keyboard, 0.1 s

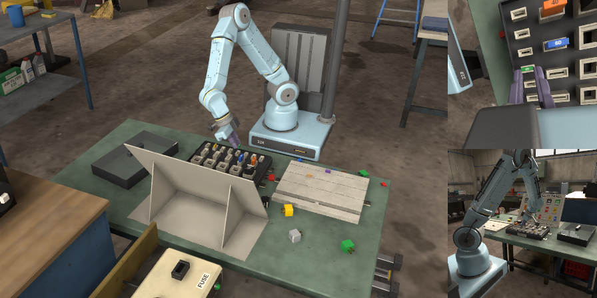R 46 863 1338, 47 86 -19, -40 1 -92, 18. Base. Camera 941, 0 56 83, 100 1 0

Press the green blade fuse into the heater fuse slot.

> a1 f2 w2 k1 l1 x18
